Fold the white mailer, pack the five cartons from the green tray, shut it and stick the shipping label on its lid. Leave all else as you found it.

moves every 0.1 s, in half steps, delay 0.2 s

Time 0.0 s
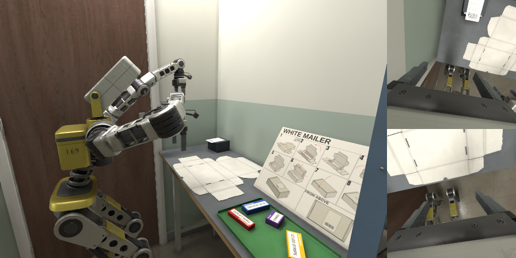C513 R482568460500600500541500409110e480524389 L478521563500600500541500409110e423500531

hold
R500496500 L500496500e500496500
R500484500e500484500 L500484500e500484500
R500468500e500468500 L500470500e500468500
R500456500e500460500 L500456500e501464506
R500448500e500456502 L500446500e496460515
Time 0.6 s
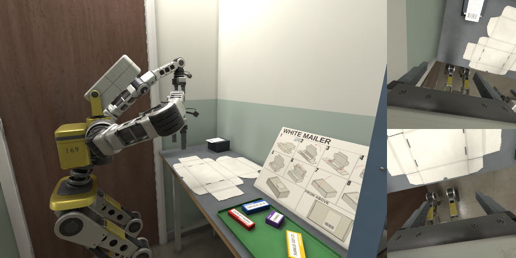C513 R482565460500600500541500409110e480523388 L478518563500600500541500409110e423498531

R500452500e500454502 L500452500e496456511
R500456500e500456500 L500454502e498456500
R500458500e500456500 L502458500e502458498
R500456500e500456500 L502456500e500456498
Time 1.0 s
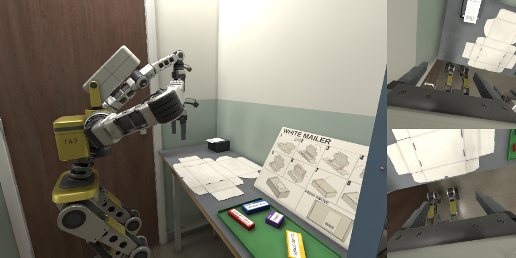C513 R482554460500600500541500409110e479513389 L478507563500600500541500409110e423489533

R500458500e500456500 L500456500e500456498
R500458500e500456500 L500458500e501456496
R500466500e500460498 L500466500e504458487
R500478500e500470498 L500478500e502466486
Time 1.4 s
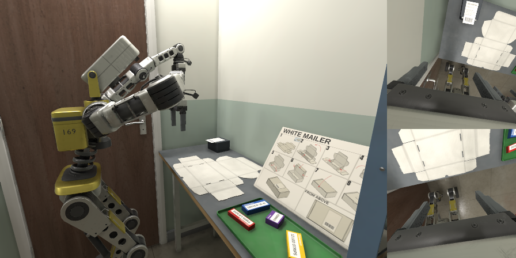C513 R482545460500600500541500409110e479503389 L478497563500600500541500409110e423479533

Le499484492
hold
hold
hold
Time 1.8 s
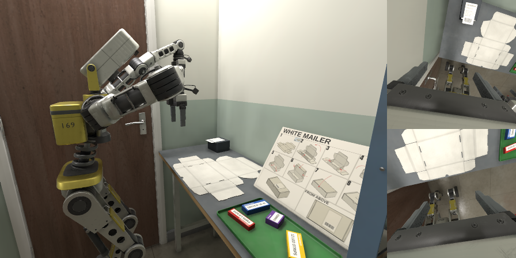C513 R482541460500600500541500409110e479497388 L478494563500600500541500409110e423472531

hold
B500500499
B500500495
B500500487
B500500479
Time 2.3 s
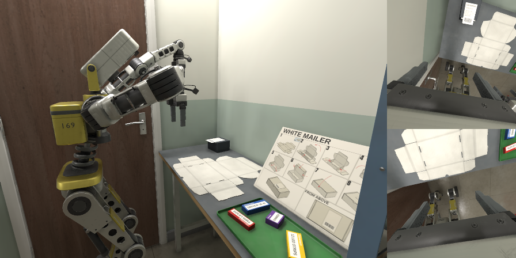C513 R482541459500600500541500409110e479497388 L479493562500600500541500409110e423473531

R500500498 L502500498 B500500471
B500500463
L502500498 B500500456
B500500449
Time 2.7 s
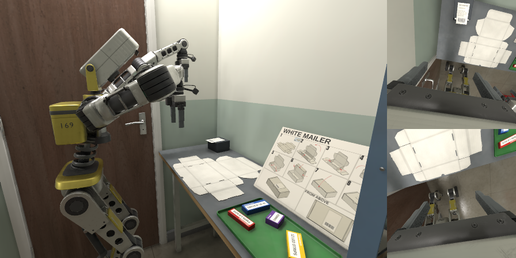C513 R481541452500600500534500406110e475497383 L486494555500600500534500406110e427473528

R500500498 B499500443
B499500438
L500498498 B500500433
B500500429
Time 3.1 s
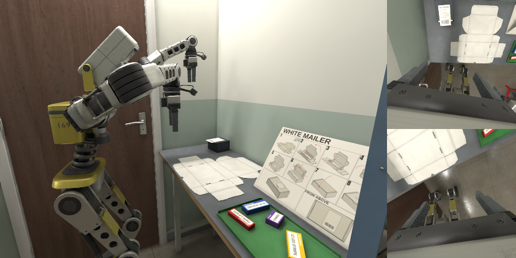C513 R478541435500600500518500402110e461497369 L500494536500600500518500402110e437473520

B500500425
B499500422
B499500421
B500500420
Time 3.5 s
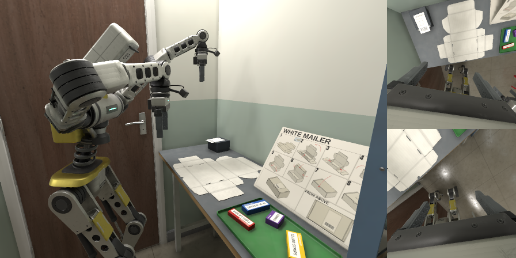C513 R469541414500600500496500400110e439497353 L513493507500600500496500400110e449473507

B500500419
B500500419
B499500421
B499500424
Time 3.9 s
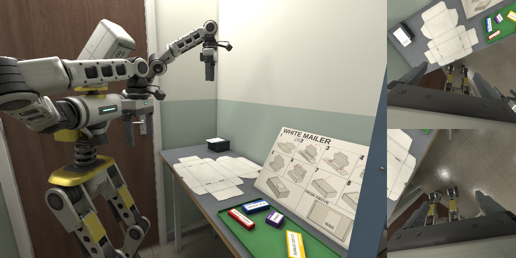C513 R455541394500600500471500404110e410497343 L520494473500600500471500404110e457473489

B500500427
B500500430
B500500434
B500500440
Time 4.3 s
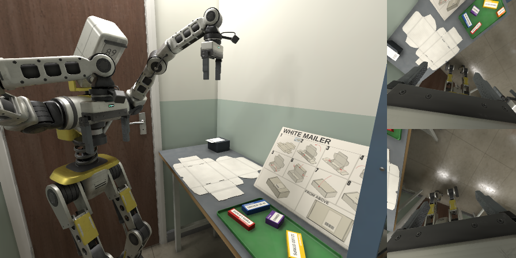C513 R436541378500600500450500414110e380497339 L518493440500600500450500414110e461473470

B500500446
B499500452
B499500458
L500500502 B500500466
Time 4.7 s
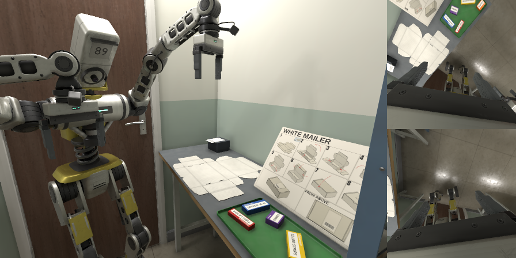C513 R420541370500600500435500424110e357497342 L512493416500600500435500424110e461473454

B500500474
R502500500 B500500482
L500500502 B500500489
R502500502 B502500495
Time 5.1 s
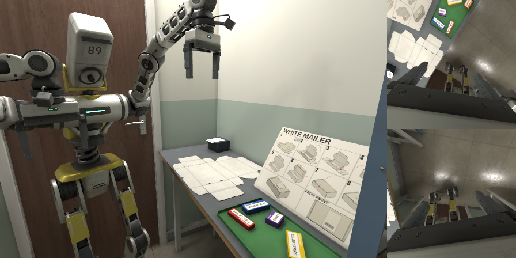C513 R411541366500600500428500431110e344497345 L507494403500600500428500431110e459473446

L502500502 B509500495
R502500500 B520500489
B532500481
B543499475
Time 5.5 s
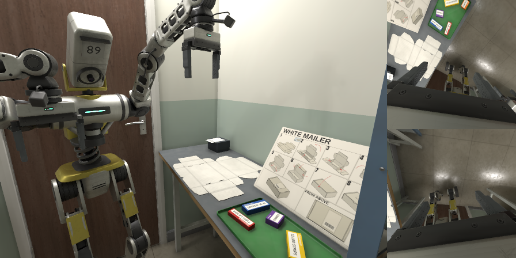C513 R411540365500600500426500433110e342497345 L507493400500600500426500432110e460473443

L501502496 B551498470
B557498467
L499500496 B561498464
L500500498 B563498463
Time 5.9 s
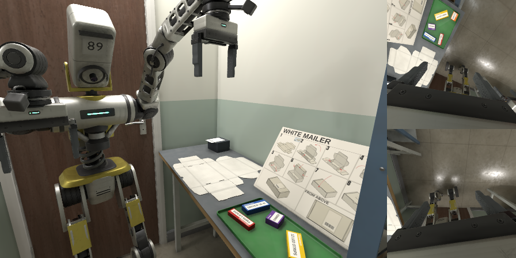C513 R416540347500600500421500439110e345497334 L515493374500600500421500439110e470473424

B562498463
R498500500 B559498465
B554498468
B547499473
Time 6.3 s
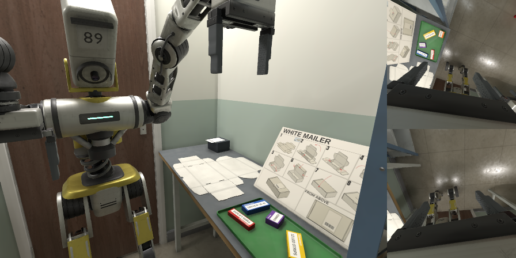C513 R420541322500600500414500448110e349497318 L522494337500600500415500448110e483473392

B538499478
B528500483
R500498502 L499498504 B516500490
hold
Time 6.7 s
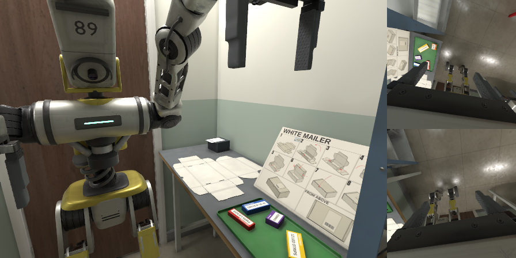C513 R422541304500600500411500455110e350497305 L524494311500600500411500455110e491473367

B500500504
R498500502 B500500511
B500500517
B500500523
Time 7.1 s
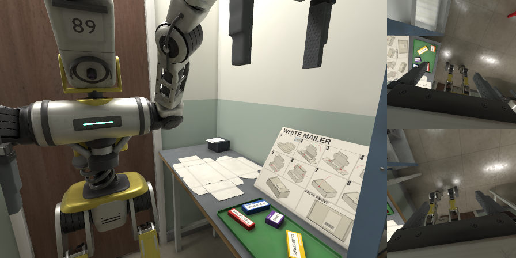C513 R422540302500600500411500455110e351497302 L525493309500600500411500455110e492473363

L500500502 B501500529
B501500534
R502500500 L502500500 B500500540
B500500546
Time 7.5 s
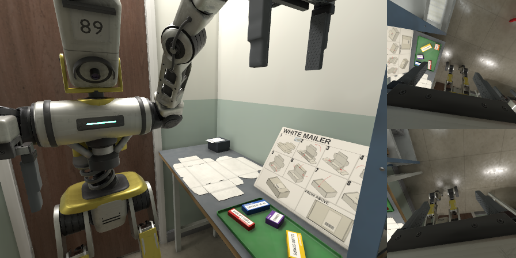C513 R430541303500600500414500449110e358497297 L532493318500600500414500448110e494473368

B500500551
R502500500 L502500502 B500500555
B500500560
B501500565
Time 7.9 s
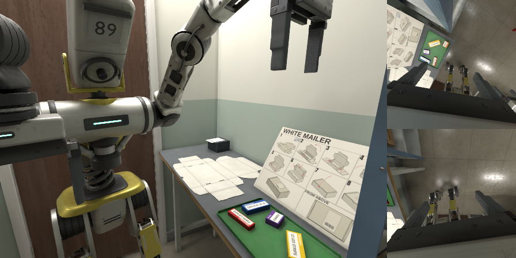C513 R445541305500600500423500436110e373497290 L544493335500600500423500436110e498473378

B501500568
B500500571
B500500575
L498500502 B500500578
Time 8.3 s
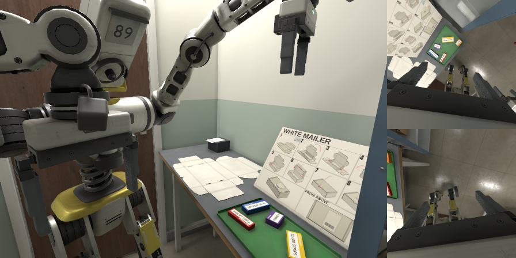C513 R465541312500600500437500422110e397497282 L555493361500600500437500422110e502473394

B500500579
B500500580
B500500582
R500500502 B500500583
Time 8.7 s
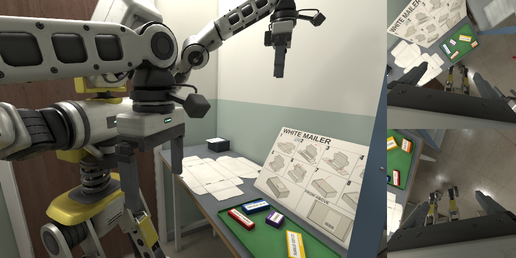C513 R486541325500600500458500409110e426497280 L561493395500600500458500409110e501472413

B500500583
B500500583
B500500582
B500500581
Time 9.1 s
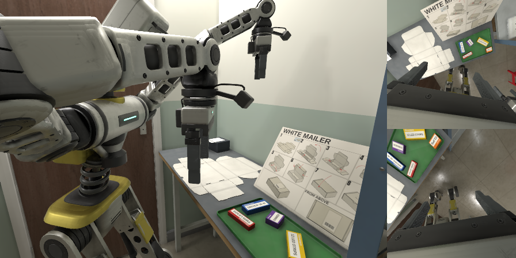C513 R503541344500600500483500402110e458497285 L559493431500600500483500402110e496472433

B500500579
B500500577
B500500574
B500500571
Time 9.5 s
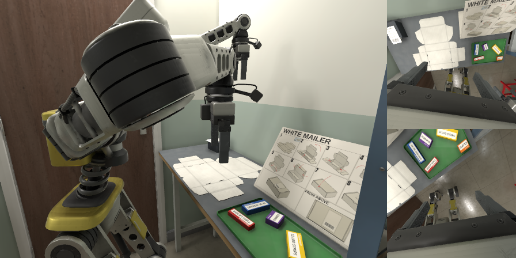C513 R515541366500600500507500400110e486497298 L547493464500600500508500400110e486472451

B501500567
B501500564
B500500560
R500500498 B500500555
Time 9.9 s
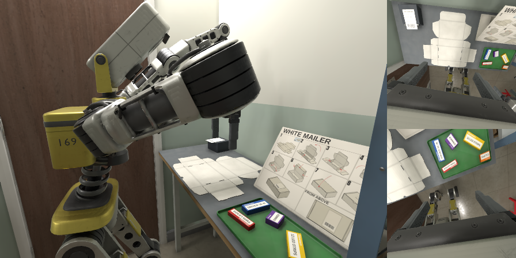C513 R521541387500600500529500404110e508497315 L531493490500600500529500404110e474472464

B500500550
L502500498 B500500545
B500500539
B500500533
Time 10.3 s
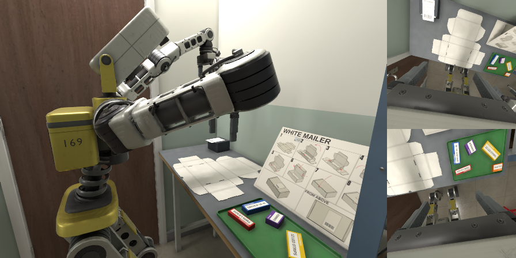C513 R522541404500600500544500410110e521497331 L515493507500600500545500410110e463472472

B500500528
L502500500 B500500522
B500500516
R502500498 L502500498 B500500509
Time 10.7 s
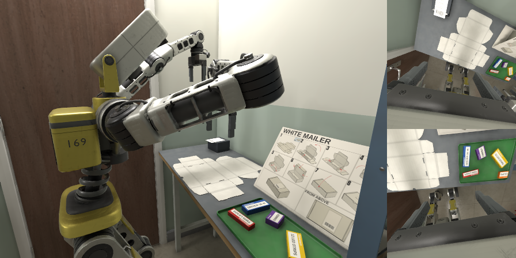C513 R522541414500600500553500415110e529497342 L505493515500600500553500415110e455472476

hold
R500500498
hold
hold
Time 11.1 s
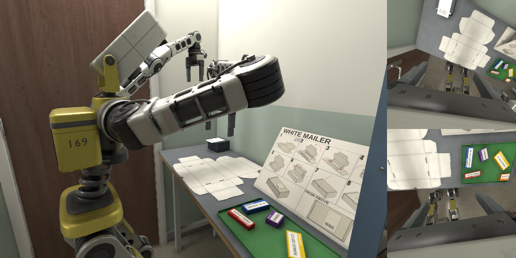C513 R522541416500600500555500416110e530497345 L502493517500600500555500416110e453473477

hold
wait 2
L499500504500498498500
L499500506500496498500
L497498507498494498500
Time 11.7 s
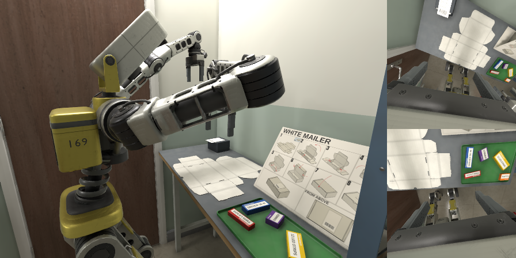C513 R522541416500600500555500416110e530497345 L502493517500600500555500417110e453473477

L495500509498494498500
L496500513499494496500
L496498515499492496500e503502504
L494496515497490494500e503506506
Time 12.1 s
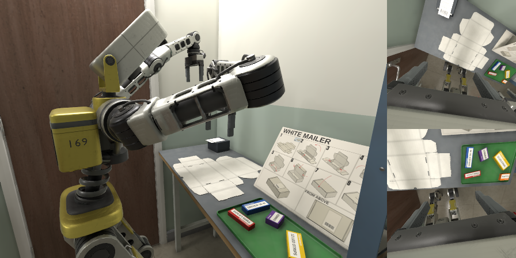C513 R522541416500600500555500416110e530497345 L502493519502600499559498419110e452473478

L495498517497488494500e499504506
L493496519499486494500e497502509
L491494522499486492500e497500507
L492494524499486492500e497500509
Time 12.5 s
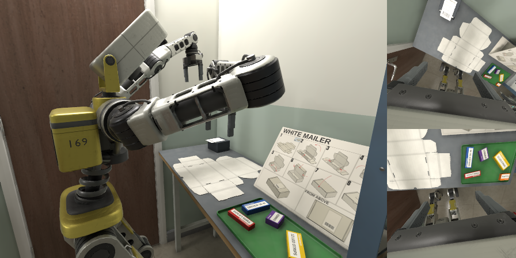C513 R522541416500600500555500416110e530497345 L501493522506600498565494424110e452473479

L492492526498484490500e498502511
L492490526498484490500e497502509
L490488528500484490500e498502511
L491486530500482488500e496502511
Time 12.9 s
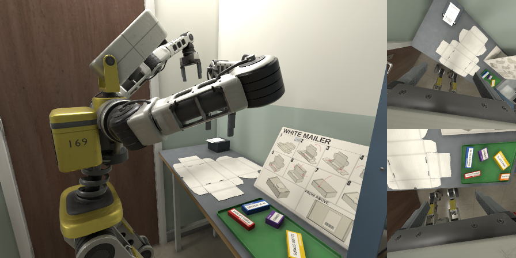C513 R522541416500600500555500416110e530497345 L499491528513599498573489433110e452473481

L489484530500482488500e496502511
L489482530502482488500e497502509
L489480530504482485500e497502509
L487476532504480485500e496502511
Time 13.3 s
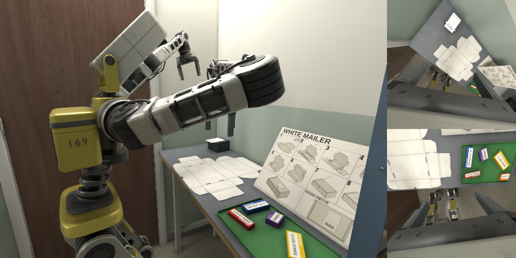C513 R522541416500600500555500416110e530497345 L496487534522597500580482443110e451474484

L487472532506480485500e498500511
L487468532506482485500e496504511
L489466530508484485500e496504511
L488464528510484484500e497504509
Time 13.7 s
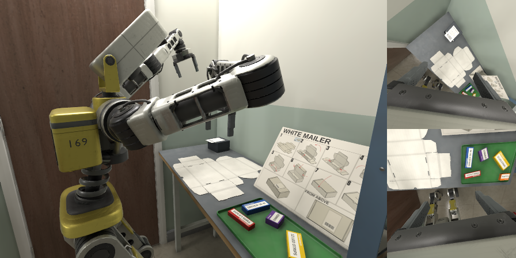C513 R522541416500600500555500416110e530497345 L494482541533594508585474454110e450474486

L490462526511484482500e499502508
L489458522512486484500e497504509
L491456520512486484500e498504511
L495456517514488486500e500506510
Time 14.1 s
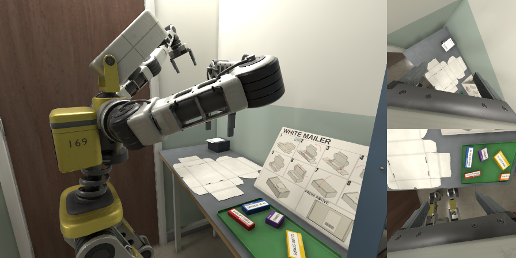C513 R522541416500600500555500416110e530497345 L491473547543588519586466463110e449475488

L498454512516490487500e499506508
L499454506516492487500e499506508
L502456502516494487500e499508508
L508458497519496491500e499508508
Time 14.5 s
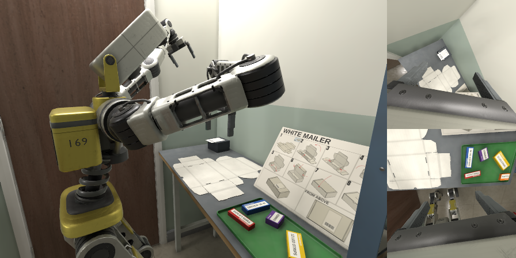C513 R522541416500600500555500416110e530497345 L490463550549581533586461466110e449476490

L513460490519498493500e501508508
L516464485517500495500e501508508
L521468482518504497500e502508510
L527472479518506497500e502508510
